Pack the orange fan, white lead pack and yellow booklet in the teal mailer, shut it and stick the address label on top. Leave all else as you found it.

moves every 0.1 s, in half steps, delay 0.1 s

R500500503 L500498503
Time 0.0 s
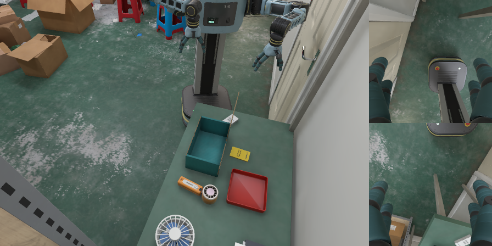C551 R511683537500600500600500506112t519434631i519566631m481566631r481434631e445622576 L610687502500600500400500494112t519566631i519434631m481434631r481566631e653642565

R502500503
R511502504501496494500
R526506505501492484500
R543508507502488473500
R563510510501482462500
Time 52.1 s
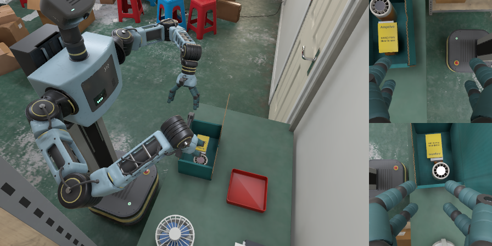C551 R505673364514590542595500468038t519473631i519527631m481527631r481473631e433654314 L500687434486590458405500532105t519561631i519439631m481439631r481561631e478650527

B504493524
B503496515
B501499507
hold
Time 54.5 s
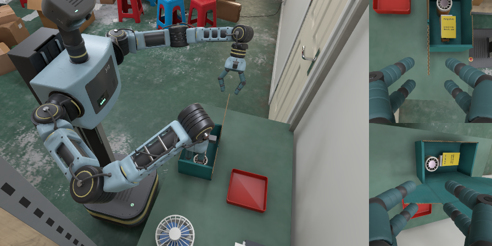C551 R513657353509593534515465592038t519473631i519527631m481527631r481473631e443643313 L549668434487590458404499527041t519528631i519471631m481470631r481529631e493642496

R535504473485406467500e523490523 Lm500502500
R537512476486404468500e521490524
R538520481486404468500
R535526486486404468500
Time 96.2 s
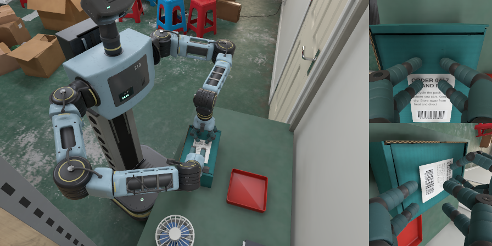C551 R513694363517571569517429569033t519475631i519525631m481525631r481475631e428646319 L522703398503600498597497476022t519520630i519482630m481482631r481518631e543647472

R464412440e465464487 L496476491503542500500t500502501i500496501m500496501r500504501
R458402449e466458491 L490478480503572500500i500492503
R459402453 L488486471502598499500m500491503
R473428468 L487492467502616499500e495488464
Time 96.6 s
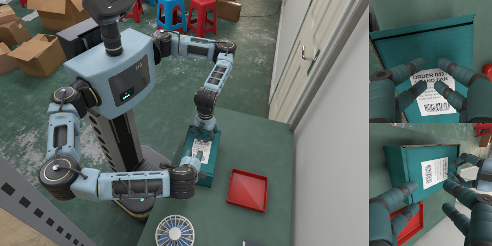C551 R508680351518571568518429569033t519475631i519525631m481525631r481475631e422640317 L521700396502600500589498455016t519517630i519485630m481485630r481515630e543645469

R485460484 L491496464502626499500e492490460
L489502466504626499500e491494459
L489506466502624499500e491498462
L490510470502608499500e491504469
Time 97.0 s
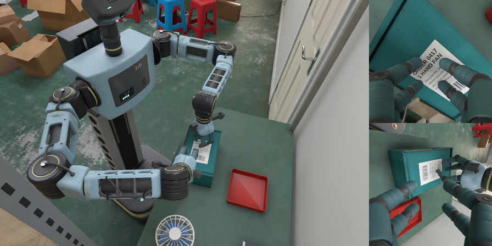C551 R505671347517571568517429569033t519475631i519525631m481525631r481475631e419636316 L520699390502600500535499406022t519519631i519481631m481481631r481519631e542644463

R500498503 L492512476500586500500e492504473
L493516488500554500500
L498520497
L498516501499508498500
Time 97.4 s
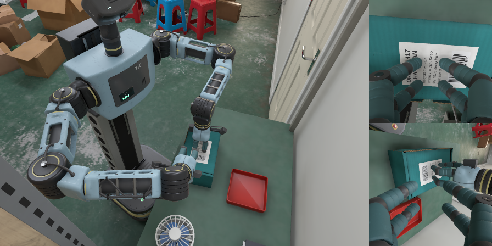C551 R504671347517571569517429569033t519475631i519525631m481525631r481475631e419637316 L518701385502600500480500402022t519519631i519481631m481481631r481519631e540644458

L500512503
L500510503
hold
hold
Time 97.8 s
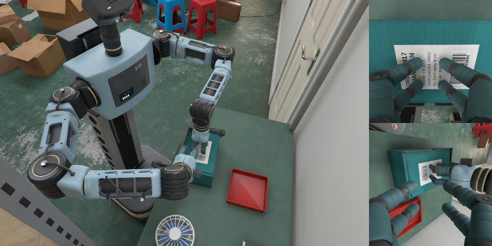C551 R504670347517571569517429569033t519475631i519525631m481525631r481475631e419637316 L518703385503600499476500403021t519519631i519481631m481482631r481519631e540645458

L501510504t500511500i500488500m500488500r500510500
L500512507t500526500i500473499m500472499r500522500
L500512507t500539498i500459498m500459497r500533500
L501512504t500537496i500460496m500460495r500533498
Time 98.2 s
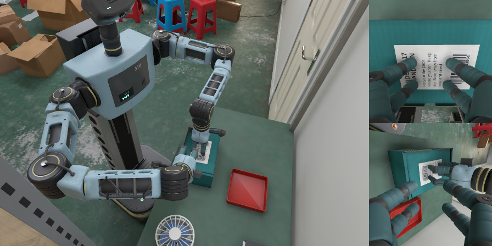C551 R504671347517571569517429569033t519475631i519525631m481525631r481475631e419637316 L518703385503600499476500403049t519534631i519468631m481468631r481531631e540645458

L501512502501500502500t500522497i500469495m500472495r500528497
Lt500498501i500494499m500498501r500524497
Lt500489503i500509502m500510503r500516497
Lt500493503i500510504m500511504r500501501
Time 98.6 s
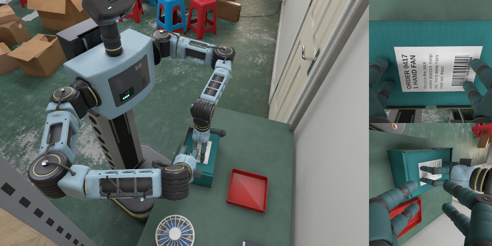C551 R505671347517571569518429569033t519475631i519525631m481525631r481475631e419637316 L518704385502600498475499403106t518560629i519437628m481439628r481560629e540646459

Lt500491503i500513504m500513503r500484503
Rt500493500i500506500m500506500r500494499 Lt500488503i500517504m500517503r500475504
Rt500481500i500518500m500518500r500482499 L499508506t500486502i500519503m500518502r500477502
Rt500476500i500524500m500524500r500476500 L503512508m500515501r500483501
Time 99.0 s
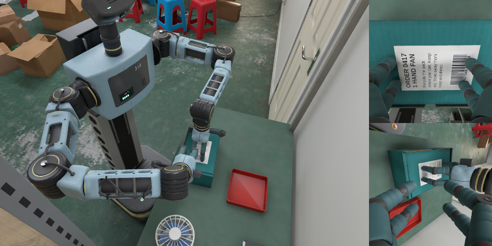C551 R504670347517571569517429569040t519471631i519528631m481528631r481472631e419637316 L518703385503600499475500403089t519553631i519447631m481451631r481548631e540645458

L508514514t500491500i500515500m500513500
L513516520i500512500m500507500r500495500
L520516530t500497500i500507500m500501500r500499500
L525516533t500501500i500501500m500496500r500502500
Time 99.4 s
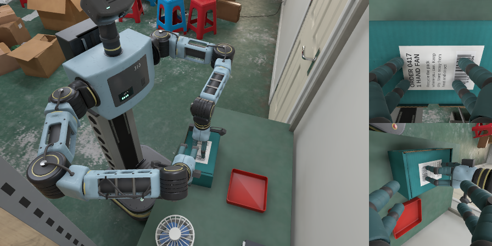C551 R504670347517571569517429569082t519450631i519549631m481549631r481451631e419637316 L519703387503600499476500403071t519545631i519458632m481462632r481541632e541645460

L528516537i500496500m500492500r500503500
L527516535t500501500i500492500m500491500r500504500
L522514529t500501500i500491500m500491500
L514510522i500490500r500502500
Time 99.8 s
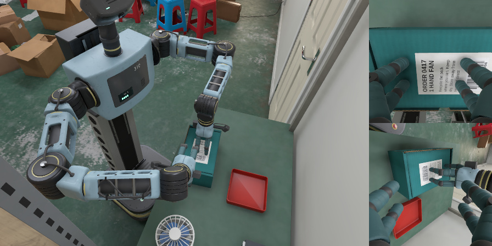C551 R504671347517571569517429569083t519450631i519549631m481550631r481450631e419637316 L523703391503600499475500403069t518548631i519463631m481459631r481547631e542645465

L508490514i500490500m500494500
L504462512t500499500m500495500
L494422522i500495500m500497500
L482392539t500501500i500496500m500496500r500502500
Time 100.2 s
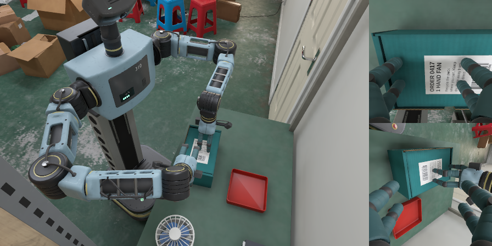C551 R505671347517571569518429569083t519450631i519549631m481550631r481450631e419637316 L525700393503600499476500403079t518549631i519453631m481453631r481548631e542644468

L471390560
L476424551
hold
L496492511
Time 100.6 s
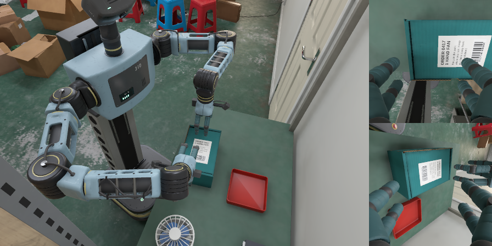C551 R504670347517571569517429569083t519450631i519549631m481550631r481450631e419637316 L520683402503600499476500403083t518550631i519450631m481450631r481550631e543637474

L500500503
hold
hold
R495498504 L485468537
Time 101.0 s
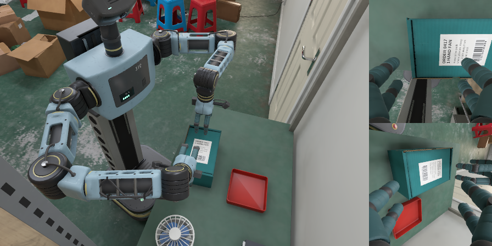C551 R505671347517571569517429569083t519450631i519549631m481550631r481450631e419637316 L520683402503600499476500403083t518550631i519450631m481450631r481550631e543637475

R494498502 L476442564
L476446561
hold
hold
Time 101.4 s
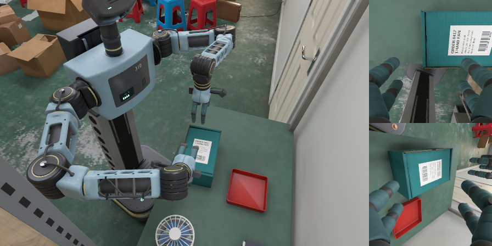C551 R504670347517571569517429569083t519450631i519549631m481550631r481450631e418637316 L517675410503600499476500403083t518550631i519450631m481450631r481550631e543634481

hold
hold
R497500502
hold
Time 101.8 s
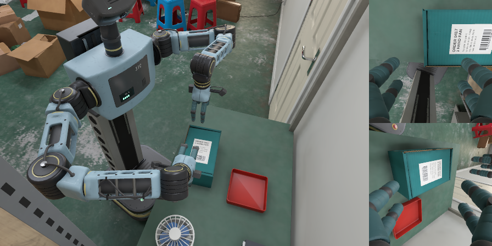C551 R504671347517571569518429569083t519450631i519549631m481550631r481450631e418637316 L517675411503600500476500403083t518550631i519450631m481450631r481550631e543634481

L496498505
hold
hold
L500498503
hold
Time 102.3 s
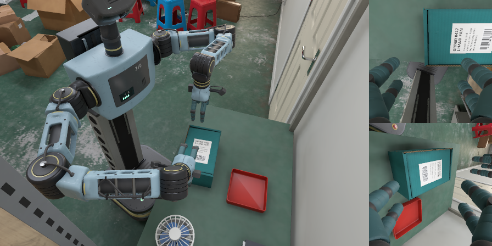C551 R504671347517571569518429569083t519450631i519549631m481550631r481450631e418637316 L517675411503600500476500403083t518550631i519450631m481450631r481550631e543634481

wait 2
R504522509
R513552517
R522590529
R529616535499498498500e532542509
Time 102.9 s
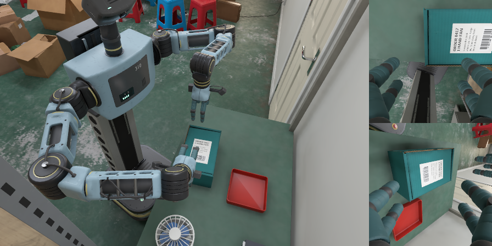C551 R505674348517571569517429569083t519450631i519550631m481550631r481450631e419638316 L517675411503600500476500403083t518550631i519450631m481450631r481550631e543634481

R530624543e541544511
R528620544e541544514
R521604544e531544514
R514584545e525538513
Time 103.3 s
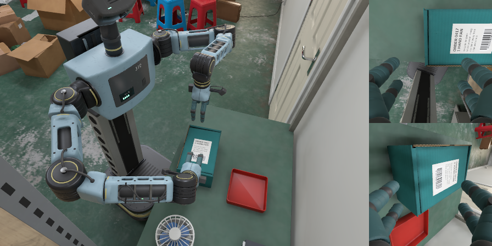C551 R510695355516571569516429569083t519450631i519550631m481550631r481450631e425646318 L517675411503600500476500403083t518550631i519450631m481450631r481550631e543634481

R511552547e520520510
R509524548
R509506551
R509498551
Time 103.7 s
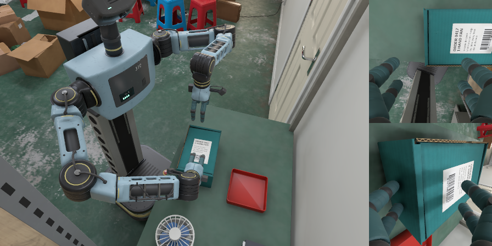C551 R513707363516571569516429569083t519450631i519550631m481550631r481450631e429651320 L517675411503600500476500403083t518550631i519450631m481450631r481550631e543634481

R508498547
R505496534r500501500
R500484503t500501501
R492466473r500502500
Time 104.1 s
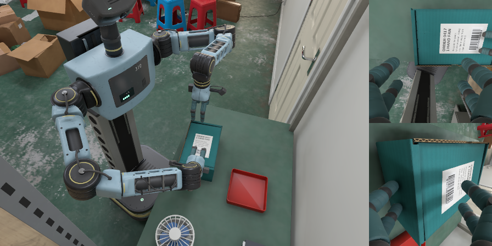C551 R515707370516571568516430569084t519449631i519550631m481550631r481449631e432651321 L517675411503600500476500403083t518550631i519450631m481450631r481550631e543634481

R480434450
R469404443r500501500e464458482
R464384447e462448484
R465378454
